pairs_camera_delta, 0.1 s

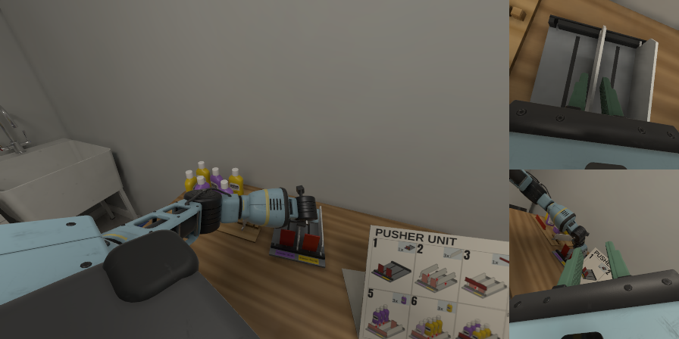R 345 200 162, -41 -48 77, 66 -75 -12, 36. L 190 199 766, 16 37 92, 97 13 -22, 20. Base. Head 41 31. Camera 1432, 0 -85 -52

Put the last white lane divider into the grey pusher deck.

R: position x=+0 y=+0 z=+0 rotation rx=+0.1 ry=+0.0 rz=+0.1 | L: position x=-1 y=-6 z=-4 rotation rx=-1.0 ry=+0.0 rz=+0.0 | base forward=+0 left=+0 turn_left=+0.0
